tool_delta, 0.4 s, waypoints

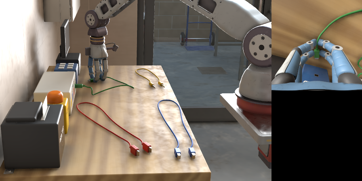R -152 521 1678, 0 100 1, 45 1 -89, 0, tips 19 -5 147, 18 7 147, -18 14 147, -18 -14 146. Base. Camera 536, 0 32 95, 100 -1 0

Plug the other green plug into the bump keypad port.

R499501490499500500500t500538470i500450455m500450460r500550460 B500500500
